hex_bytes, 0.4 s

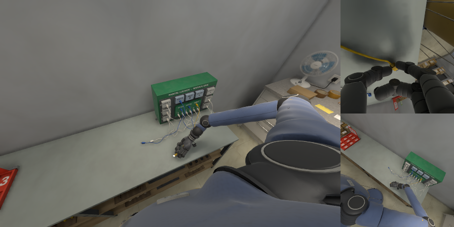R 49 890 380, -57 74 -35, 10 -36 -93, 0, tips 0 -24 169, 15 4 173, -15 -25 119. Base. Head -24 47. Camera 925, 0 73 68, 100 0 0

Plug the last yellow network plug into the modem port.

6C3A5857682A7ED82DFFA800800800800800800800800800800800800800800
